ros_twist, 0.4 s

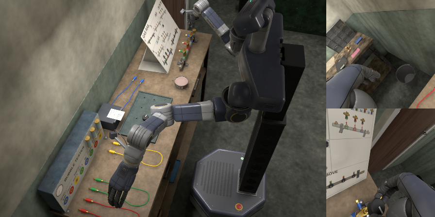R 383 -619 164, 0 1 -100, 43 -90 -1, 25, tips 16 27 124, 24 68 125, 6 67 125, -10 43 55, -22 42 51. L 451 609 342, 0 0 -100, -41 -91 1, 96, tips 15 12 123, 21 -106 124, 4 -106 125, -13 -107 122, -28 -104 102. Base. Camera 166 1071 1428, 16 -61 -78, -98 -21 -3

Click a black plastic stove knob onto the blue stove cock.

right_twist: {linear: {x: -0.002, y: -0.012, z: -0.008}, angular: {x: -0.01, y: 0.00, z: -0.04}}
right_gripper: {position: 0.010}
right_thumb: {thumb_x: 0.000, thumb_y: 0.000, thumb_z: 0.000}
right_index: {index_x: 0.000, index_y: 0.000, index_z: 0.000}
right_middle: {middle_x: 0.000, middle_y: 0.000, middle_z: 0.000}
right_ring: {ring_x: 0.000, ring_y: 0.000, ring_z: 0.000}
right_little: {little_x: 0.000, little_y: 0.000, little_z: 0.000}
left_twist: {linear: {x: 0.000, y: 0.001, z: 0.000}, angular: {x: 0.00, y: 0.00, z: 0.00}}
left_gripper: {position: 0.096}
left_thumb: {thumb_x: 0.000, thumb_y: 0.000, thumb_z: 0.000}
left_index: {index_x: 0.000, index_y: 0.000, index_z: 0.000}
left_middle: {middle_x: 0.000, middle_y: 0.000, middle_z: 0.000}
left_ring: {ring_x: 0.000, ring_y: 0.000, ring_z: 0.000}
left_little: {little_x: 0.000, little_y: 0.000, little_z: 0.000}
cmd_vel: {linear: {x: 0.000, y: 0.000}, angular: {z: 0.000}}
